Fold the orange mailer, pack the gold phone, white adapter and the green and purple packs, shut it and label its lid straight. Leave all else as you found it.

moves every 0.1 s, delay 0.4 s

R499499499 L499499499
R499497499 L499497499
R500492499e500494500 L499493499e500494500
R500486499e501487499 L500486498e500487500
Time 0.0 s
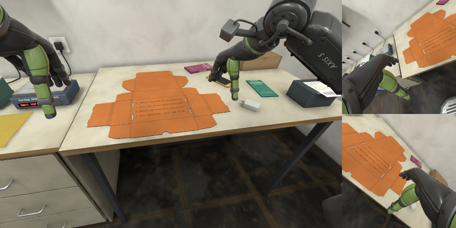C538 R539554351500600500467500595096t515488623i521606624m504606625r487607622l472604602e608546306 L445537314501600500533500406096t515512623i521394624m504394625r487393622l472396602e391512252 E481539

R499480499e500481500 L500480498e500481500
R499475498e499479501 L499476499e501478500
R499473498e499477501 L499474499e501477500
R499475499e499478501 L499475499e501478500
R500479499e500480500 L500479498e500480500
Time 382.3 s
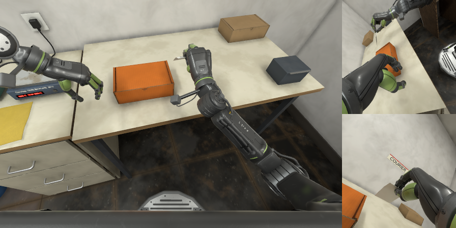C554 R512581373481541589491409540000t515541623i523552625m506553624r490542556l478542551e579614276 L432592333500600500406500466036t515479624i523428625m506428625r490460566l479461559e372551264 E500555

R447499496501499500500e464489515
R451499497502499500500e474482522
R471499498502500500500e485486516
Re494495507
R501498499
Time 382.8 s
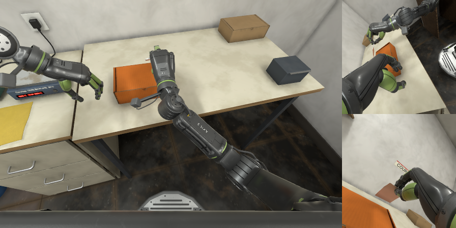C554 R483581372481539590492408538000t515541623i523552625m506553624r490543556l478542551e554615279 L433592333500600500406500466036t515479624i523428625m506428625r490460566l479461559e372551264 E500555

hold
hold
hold
R502500499
hold
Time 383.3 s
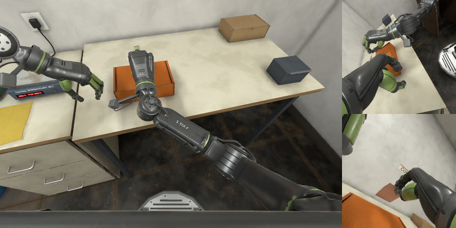C554 R469581371480537591492407536000t515541623i523552625m506553624r490543556l478542551e547610286 L433592333500600500406500466036t515479624i523428625m506428625r490460566l479461559e373551264 E500555

hold
R502499499
hold
hold
R501509499e504498502 L505500519500499500500
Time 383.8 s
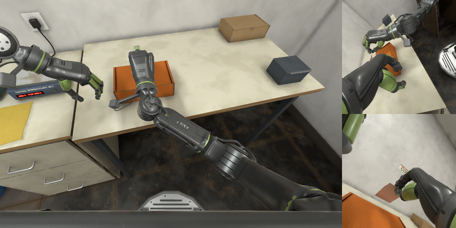C554 R470581371480537591492407537000t515541623i523552625m506553624r490543556l478542551e547611285 L433592333500600500406500466036t515479624i523428625m506428625r490460566l479461559e373551264 E500555

R502520499e508498504 L509501539500497500500
R503522500e507500501 L512503548500497500500
R502518499e503502498 L511503547500497501500
R501513496 L510502546501496501500
R501511494 L510501546501496500500
R502510493 L511501546501496500500
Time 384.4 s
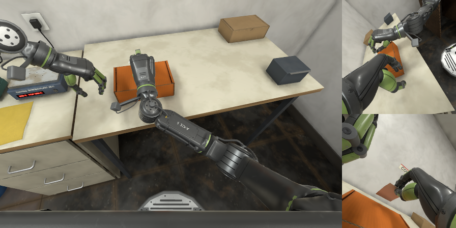C554 R470586371480537591492407537000t515541623i523552625m506553624r490543556l478542551e550610287 L434593342501600500407501464036t515479624i523428625m506428625r490460566l479461559e376552272 E500555

R503510494 L511502546501497500500
R503510494 L511502547501497501500
R502510494 L510502544501497501500e542496533
R502510493 L507500527e528495519
R502509493 L503499509501499500500
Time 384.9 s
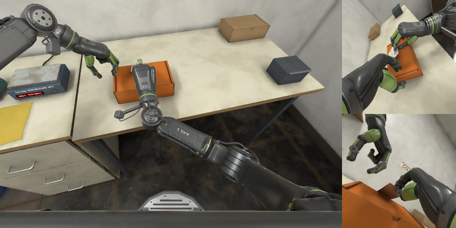C554 R470594370480538591492407537000t515541623i523552625m506553624r490543556l478542551e551612284 L439595367500600499409500458036t515479624i523428625m506428625r490460566l479461559e389554291 E500555

R501505495 L500498499
hold
hold
hold
hold
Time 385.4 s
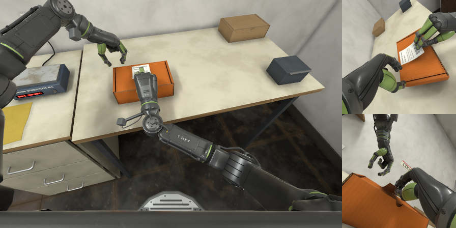C555 R471600366480538590492407537000t515541623i523552625m506553624r490543556l478542551e552614280 L442596384500600500411500455036t515479624i523428625m506428625r490460566l479461559e404553303 E500555

hold
R501498498
L501498498
R501498499 L502498499
hold
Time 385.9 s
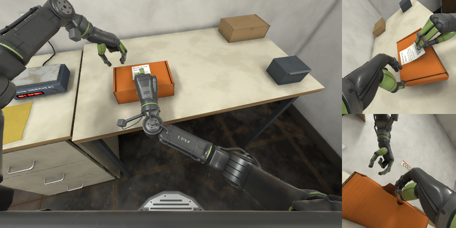C554 R471601367480538590492407537000t515541623i523552625m506553624r490543556l478542551e552614280 L442596384500600500411500454036t515479624i523428625m506428625r490460566l479461559e404553304 E500555

hold
hold
L521501503
L541504509
L550507511
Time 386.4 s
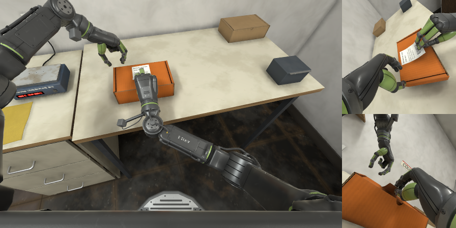C554 R471600367480538590492407537000t515541623i523552625m506553624r490543556l478542551e552614281 L442596384500600500411500454036t515479624i523428625m506428625r490460566l479461559e405553304 E500555

L545508510
L534511506
L523513504
L511509501
L505503499
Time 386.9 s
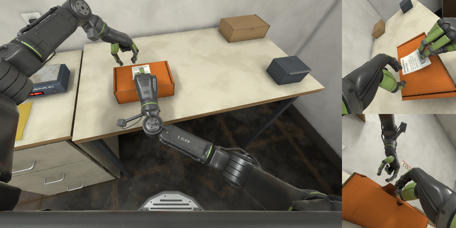C554 R471600367480538590492407537000t515541623i523552625m506553624r490543556l478542551e552614281 L455598388500600500411500454036t515479624i523428625m506428625r490460566l479461559e413554308 E500555

hold
hold
hold
L501500499
L501503499
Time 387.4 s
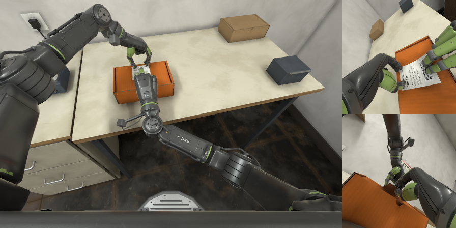C554 R471600366480538590492407537000t515541623i523552625m506553624r490543556l478542551e552614280 L466603390500600500411500454036t515479624i523428625m506428625r490460566l479461559e421556311 E500555

L501504499
L501504498
L501498498
Li501499500m500500501
hold
L501499499
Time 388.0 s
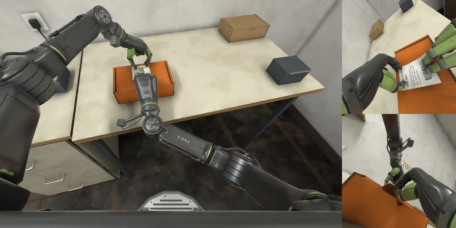C554 R471600367480538590492407537000t515541624i523552625m506553624r490543556l478542551e552614281 L466605391500600500411500454036t515479624i523429625m506428625r490460566l479461559e421557311 E500555

hold
Lm500499500
L500502498
L500508498
L500512499
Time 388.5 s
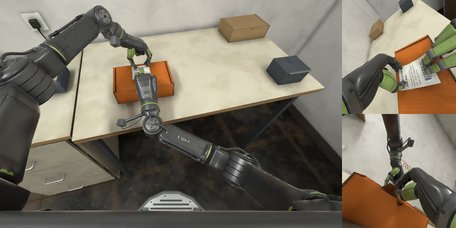C554 R471600366480538590492407537000t515541624i523552625m506552624r490543556l478542551e552614281 L466604391500600500411500454036t515479624i524428625m506428625r490460566l479461559e421557311 E500555

L500513499i499500500
Lt500500501
Lt501496500i499501500m500501500
Lt501491499i500503500m500503500r500500497l500500497
L500513498t501490499i500504500l501500497
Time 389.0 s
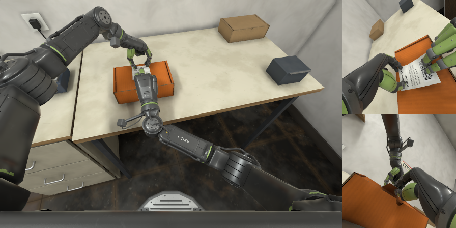C554 R471600367480538591492407537000t515541624i523552625m506552624r490543556l478542551e552614281 L466605391500600501411501454036t515479624i524428625m506428625r490460566l479461559e421558312 E500555

hold
Lt501492499r500500497l501499498
Rt500505498i500497499m500498499 Lt500495499i500502500m500499500l500500498
R501498499t500501500i500499500m500499500 Lt500497500i500501500m500498500r500500497l500500498
R501497499t500498500i500502500m500502500 L499513498t500499500r499499499l500500499
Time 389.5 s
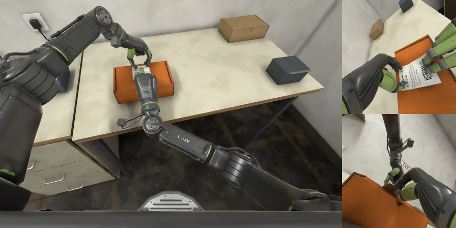C554 R471600367480538591492407537000t515541624i523552625m506552624r490543556l478542551e552614282 L466605392500600500411500454035t515479624i524428625m506431625r490460563l479461557e422558312 E500555

R500496499t500496500i500504500m500504500 Lr499499500
R501495499t500494500i500508500m500506500r500499501l500499501 Lt500500501i500499500m500498500r500500502l500500502
R501495498t500494500m500506501r500499502l500500503
R501496495t500495500r500499505l500499503 Lt500501500r500500502l500500502
R502497492r500499504l501498506 Lr500500502l500500502
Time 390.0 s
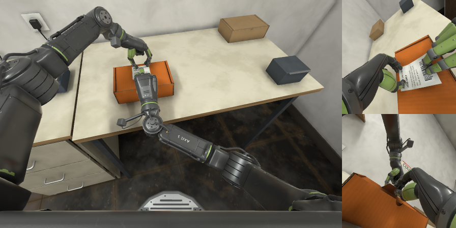C554 R471600367480538590492407537000t515539624i523553625m506553624r490543556l478542551e552614282 L466605392501600501411501454032t515476624i524429625m506430625r490460560l479460554e422558312 E500555

R502497489m500501500r500499507 Lm500500501
R503497486m500501500l500500503 Lt499499501i500500501m500500501
R503498485t500503499r500499504l500500502 Lt498495500i500501500m500501500r500500499l501500499
R503499486r500500502 Lt498494500m500501500r500500497l501499498
R502499489t500504498 Lt498498500
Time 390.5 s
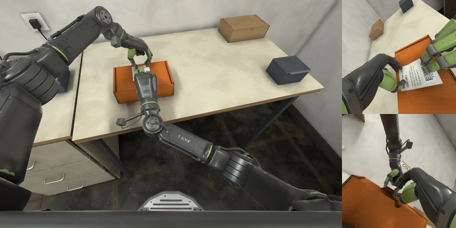C554 R471599366480538591492407537016t516529625i523561625m506560625r490541560l478540555e552614281 L466605391500600500411500454033t516477624i524429625m506429624r490459563l478460557e422558312 E500555

Rl501500501 Lt498503501i500499501m500500501r500499498l500500498
R501499496t499504499 Lt497505501i500498501m500499501
Rt499504499
Lt497506501r500500501l500500501
Rt499503499 L498513498m500498501r500501502l500500502
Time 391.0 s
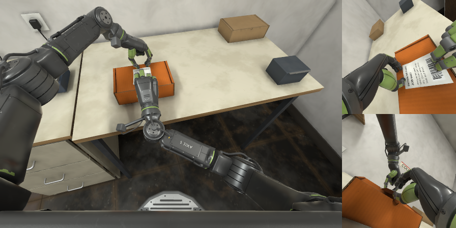C554 R472598361480538591492407537015t516530624i523561625m506561625r490540566l478539559e554616278 L466605391501600500411501454025t518471623i524431624m506430624r490459561l479460556e422558312 E500555

Rt499502500 L498514498r500501503
Rt500500501 L498516498l501500502
Rt500499501 L498518498i500497501
L498519498r500500501
Lt498506502
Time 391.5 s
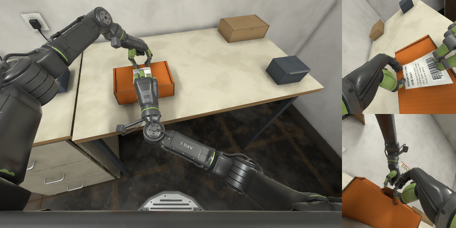C554 R472598360480537591492407537011t515534623i523561625m506561625r490541566l479539559e554617278 L466605392501600501411501454027t517472623i524431625m506430624r490459562l478460556e422558312 E500555

Ll500501501
hold
hold
R501500495 Lr500500501
R502500491
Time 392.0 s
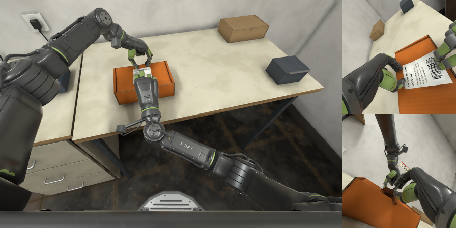C554 R472598360480537591492407537012t515533624i523561625m506561625r490541566l479539559e554617278 L466605392501600501411502454027t517472623i523431625m506430624r490460564l479460558e422558313 E500555

R502500493
hold
hold
hold
hold
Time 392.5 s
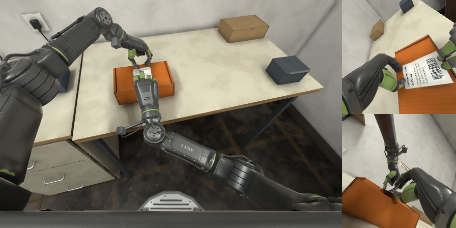C554 R473598358480537591492407537012t515533624i523561625m506561625r490541566l479539559e555618277 L466605392501600501411501454026t517472623i523431625m506430624r491460565l479461559e422558313 E500555

hold
R500501502
R500502503
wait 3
R514495500 L498509499
R529490499e527500499 L498500498
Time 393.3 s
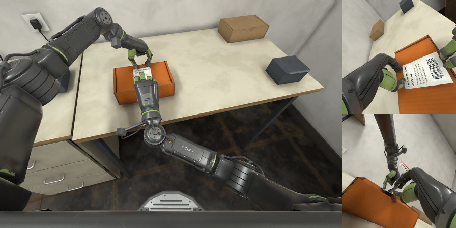C554 R473598358480537591492407537012t515533624i523561625m506561625r490541566l479539559e555618277 L466605392501600501411501454026t517472623i523431625m506430624r491460565l479461559e422558313 E500555

R541487503e537497500 L498495493
R547485507t500493500i500506500m500506500e540494500 L499492487t498505501i500497500m500499501r500500501l500500501
R549485508500500500500t500482500i500518500m500518500e541492499 L502493484i500499500
R533490505t500477500i500522500m500522500e527494500
Ri500517500m500517500 L502499495
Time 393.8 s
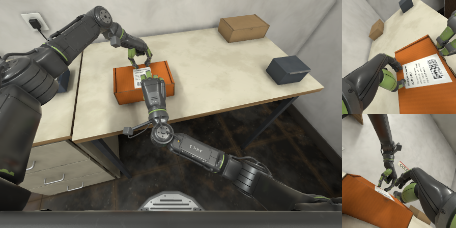C554 R483595357480538590492407537012t515533624i523561625m506561625r490541566l479539559e564617275 L466604390500600500411500454034t516477624i523429626m506428625r491460565l479461559e420557311 E500555

hold
Li501501499
R500499499m500501500
R504498499 L501498498
R513496500 L502497496
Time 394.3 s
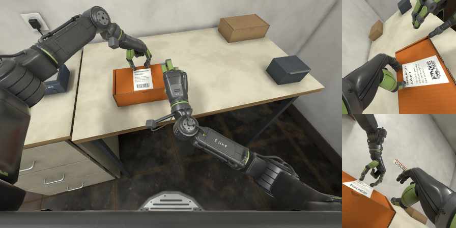C554 R496591360480538590492407537056t515511624i524583625m506583625r490541566l479539559e576615275 L466603386500600500411500454037t515479625i523427626m506428626r491460566l479461560e415557309 E500555

R525494503 L502498495501500500500
R540493509 L502504496i500500501
R550494514500500501500e539485496 L502510497
R555495516e541481495 L502510499
R548495514e534483494 L501508499
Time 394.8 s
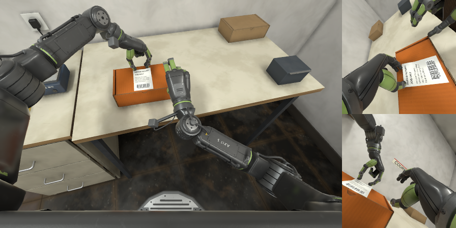C554 R501590361480538591491407537060t515509624i524584625m506584625r490541566l479539559e580614274 L466602385500600501411500454036t515479625i524428625m506428626r491460566l479461560e414557309 E500555

R528497509e518490496 Lt501498500m500499500
R508499503 L499506499
L499499499t501497499
L500492496t501497499
L502487488i500500499m500499500
